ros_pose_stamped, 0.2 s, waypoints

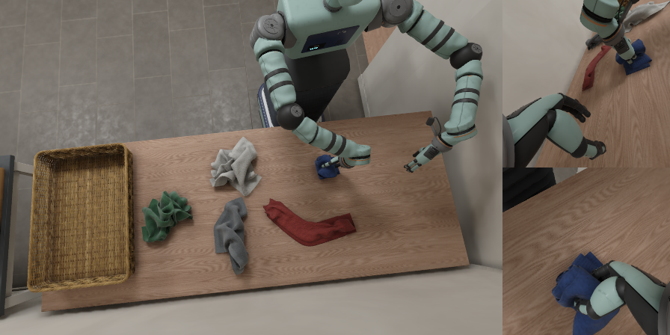R 540 -73 50, 0 -77 -64, -1 64 -77, 14, tips 13 28 103, 18 53 105, 4 56 104. L 608 227 150, 0 -1 -100, -64 77 0, 46, tips 13 -10 105, 18 -69 106, 3 -69 106. Base. Camera 700 -414 1186, -19 3 -98, 22 98 -1
right_pose: {position: {x: 0.5399, y: -0.0727, z: 0.0497}, orientation: {x: 0.004, y: -0.906, z: 0.424, w: 0.000}}
right_gripper: {position: 0.0140}
right_thumb: {thumb_x: 0.0129, thumb_y: 0.0276, thumb_z: 0.1032}
right_index: {index_x: 0.0181, index_y: 0.0526, index_z: 0.1046}
right_middle: {middle_x: 0.0037, middle_y: 0.0559, middle_z: 0.1043}
left_pose: {position: {x: 0.6083, y: 0.2268, z: 0.1505}, orientation: {x: 0.341, y: -0.940, z: 0.003, w: 0.001}}
left_gripper: {position: 0.0456}
left_thumb: {thumb_x: 0.0128, thumb_y: -0.0104, thumb_z: 0.1047}
left_index: {index_x: 0.0179, index_y: -0.0685, index_z: 0.1056}
left_middle: {middle_x: 0.0034, middle_y: -0.0687, middle_z: 0.1055}
base: {forward: 0.0000, left: 0.0000, turn_left: 0.000}

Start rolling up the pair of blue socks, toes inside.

right_pose: {position: {x: 0.5403, y: -0.0669, z: 0.0418}, orientation: {x: 0.006, y: -0.862, z: 0.507, w: -0.003}}
right_gripper: {position: 0.0004}
right_thumb: {thumb_x: 0.0132, thumb_y: 0.0344, thumb_z: 0.1012}
right_index: {index_x: 0.0178, index_y: 0.0479, index_z: 0.1033}
right_middle: {middle_x: 0.0037, middle_y: 0.0552, middle_z: 0.1043}
left_pose: {position: {x: 0.6082, y: 0.2257, z: 0.1507}, orientation: {x: 0.348, y: -0.937, z: 0.000, w: 0.001}}
left_gripper: {position: 0.0466}
left_thumb: {thumb_x: 0.0126, thumb_y: -0.0100, thumb_z: 0.1042}
left_index: {index_x: 0.0178, index_y: -0.0687, index_z: 0.1056}
left_middle: {middle_x: 0.0034, middle_y: -0.0688, middle_z: 0.1055}
base: {forward: -0.0001, left: -0.0001, turn_left: 0.000}
